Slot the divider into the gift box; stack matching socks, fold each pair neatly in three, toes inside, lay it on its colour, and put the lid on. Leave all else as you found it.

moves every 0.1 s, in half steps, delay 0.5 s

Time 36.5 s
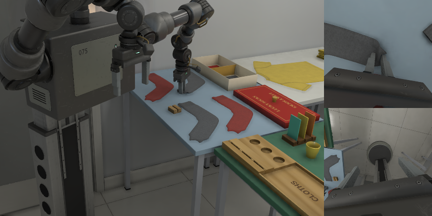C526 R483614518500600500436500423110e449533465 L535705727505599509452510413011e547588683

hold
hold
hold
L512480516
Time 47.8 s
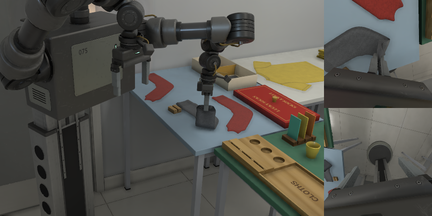C526 R483614518500600500436500423110e449533465 L556688637499599489487489401005e575586595

hold
hold
L500498503
L499502517504500499500
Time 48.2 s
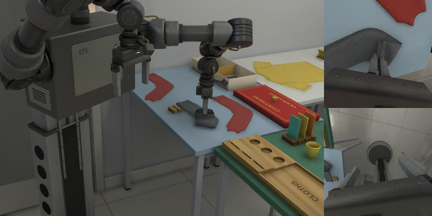C526 R483614518500600500436500423110e449533465 L556698646499599486496486401005e578594610

L500504535508500500500
L502504552510500499500
L502498561508500500500
L503486565506496500500
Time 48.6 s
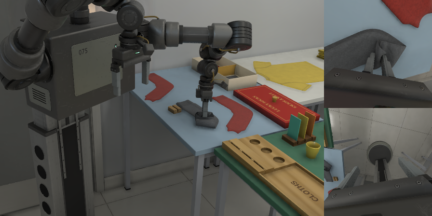C526 R483614518500600500436500423110e449533465 L556700647500599486497486401020e578597612

L503474565503492500500
L502464552501488499500
L500462535501488499500
L499474517500492500500
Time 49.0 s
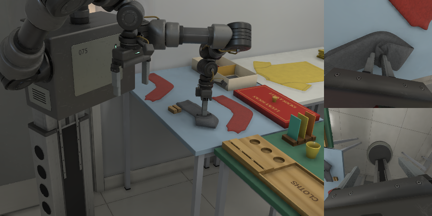C526 R483614518500600500436500423110e449533465 L557701654500600491497491400020e578598613

hold
hold
hold
hold
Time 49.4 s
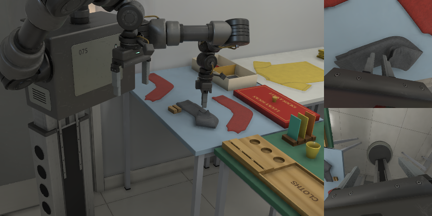C526 R483614518500600500436500423110e449533465 L557695666500600493503493400020e577596622

hold
L488496514500490500535
L475492531500478500500
L455488555497464500500e485478581
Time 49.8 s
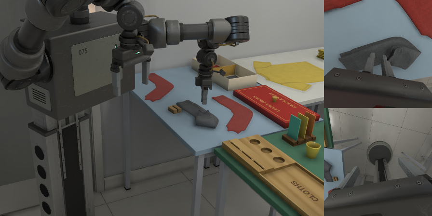C526 R483614518500600500436500423110e449533465 L557693667501600493505493400020e577594624

L442484570496454498500e473466612
L433484578496448498500
L434484577496450498500
L448486561497458500500e467490582
L463488542500470500500e471480560
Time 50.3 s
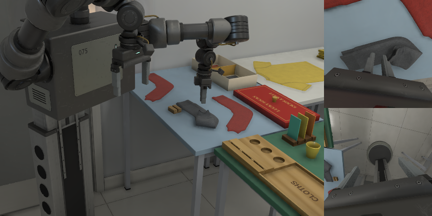C526 R483614518500600500436500423110e449533465 L555692669501600493512493401022e577594627

L481494520500484500500e482484533
L491498508
hold
hold
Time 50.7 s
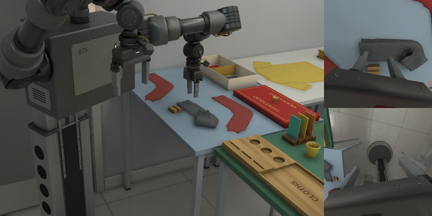C526 R483614518500600500436500423110e450533465 L544690684504599491542490410055e571590648

hold
L499516499500500500505
L494532497500500500509
L494544497
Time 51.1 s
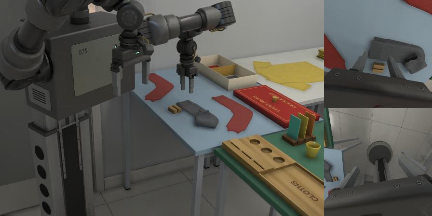C526 R483614518500600500436500423110e449533465 L539688689506599491555489417055e567587656

L496546498
L496548498
L496548498
L499544499
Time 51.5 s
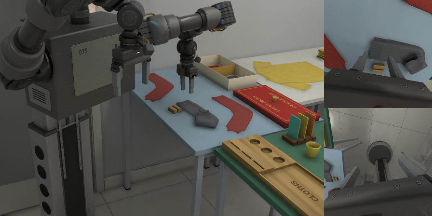C526 R483614518500600500436500423110e449533465 L539689689506599491554489417060e567587656

L500538497501500499489
L503524494
L506510489500500500476
L511504485
